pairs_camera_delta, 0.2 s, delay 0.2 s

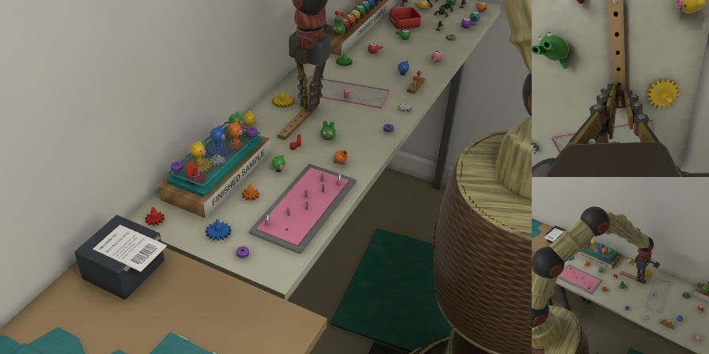R 110 -197 1690, 3 79 62, -86 -30 42, 15. Base. Camera 931, -2 -78 -62

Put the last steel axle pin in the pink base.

position x=+0 y=+1 z=+0 grip=-15 | base forward=+0 left=+0 turn_left=+0.0
